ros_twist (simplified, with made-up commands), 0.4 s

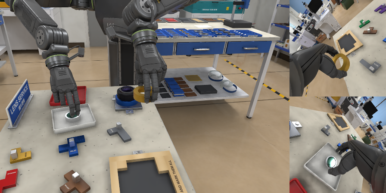R 645 -103 46, 0 0 -100, 87 50 0, 58, tips 13 4 105, 20 74 106, 5 74 105, -9 34 56, -18 33 50. L 703 109 131, 0 0 -100, -94 -34 0, 52, tips 13 -7 104, 19 -71 106, 5 -71 105, -9 -36 47, -18 -35 43. Base. Camera 1191 106 381, -88 0 -47, -1 100 3

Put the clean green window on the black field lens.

right_twist: {linear: {x: 0.002, y: -0.001, z: -0.038}, angular: {x: 0.00, y: 0.00, z: 0.00}}
right_gripper: {position: 0.046}
right_thumb: {thumb_x: 0.000, thumb_y: 0.020, thumb_z: 0.000}
right_index: {index_x: 0.000, index_y: -0.015, index_z: 0.000}
right_middle: {middle_x: 0.000, middle_y: -0.020, middle_z: 0.000}
right_ring: {ring_x: 0.000, ring_y: 0.000, ring_z: 0.000}
right_little: {little_x: 0.002, little_y: -0.003, little_z: 0.002}
left_twist: {linear: {x: 0.000, y: 0.000, z: 0.000}, angular: {x: 0.00, y: 0.00, z: 0.00}}
left_gripper: {position: 0.037}
left_thumb: {thumb_x: 0.000, thumb_y: 0.000, thumb_z: 0.000}
left_index: {index_x: 0.000, index_y: 0.000, index_z: 0.000}
left_middle: {middle_x: 0.000, middle_y: 0.000, middle_z: 0.000}
left_ring: {ring_x: 0.000, ring_y: 0.000, ring_z: 0.000}
left_little: {little_x: 0.000, little_y: 0.000, little_z: 0.000}
cmd_vel: {linear: {x: 0.000, y: 0.000}, angular: {z: 0.000}}
